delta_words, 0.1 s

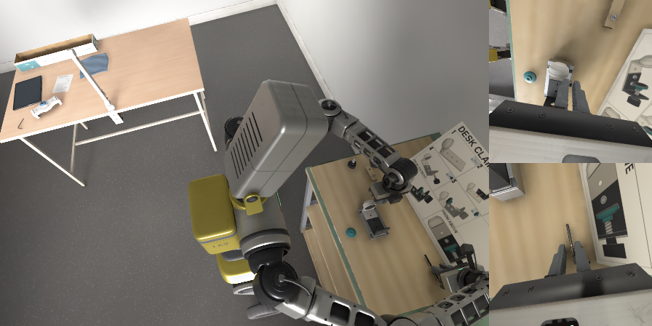R 502 1044 188, -10 91 41, 97 0 24, 17. L 359 989 404, 0 100 0, 97 0 24, 9. Base. Camera 1106, -10 86 51, 99 11 0

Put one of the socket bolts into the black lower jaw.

R tipaway 0 L left 14 down 11 near 41 tipaway 0 close 9 B500500500
